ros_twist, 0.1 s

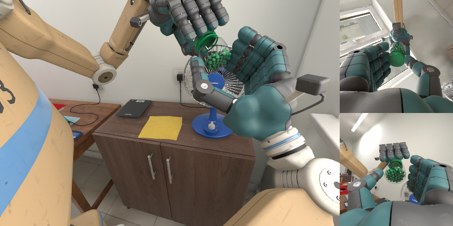R 447 32 408, 2 83 56, 99 -10 11, 74, tips 0 -52 180, 43 48 184, 14 48 184, -14 48 184, -43 48 184. L 445 96 452, 8 -88 -47, 25 47 -85, 40, tips 0 35 180, 43 -30 184, 14 -30 184, -14 -30 184, -43 -30 184. Camera 202 -227 495, 35 78 -52, 89 -45 -9

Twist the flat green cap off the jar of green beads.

right_twist: {linear: {x: 0.000, y: 0.000, z: 0.000}, angular: {x: 0.00, y: 0.00, z: 0.00}}
right_gripper: {position: 0.091}
right_thumb: {thumb_x: 0.000, thumb_y: 0.027, thumb_z: 0.002}
right_index: {index_x: 0.000, index_y: 0.000, index_z: 0.000}
right_middle: {middle_x: 0.000, middle_y: 0.000, middle_z: 0.000}
right_ring: {ring_x: 0.000, ring_y: 0.000, ring_z: 0.000}
right_little: {little_x: 0.000, little_y: 0.000, little_z: 0.000}
left_twist: {linear: {x: 0.000, y: 0.000, z: 0.000}, angular: {x: 0.00, y: 0.00, z: 0.00}}
left_gripper: {position: 0.025}
left_thumb: {thumb_x: 0.000, thumb_y: 0.000, thumb_z: 0.000}
left_index: {index_x: 0.000, index_y: 0.000, index_z: 0.000}
left_middle: {middle_x: 0.000, middle_y: 0.000, middle_z: 0.000}
left_ring: {ring_x: 0.000, ring_y: 0.000, ring_z: 0.000}
left_little: {little_x: 0.000, little_y: 0.000, little_z: 0.000}
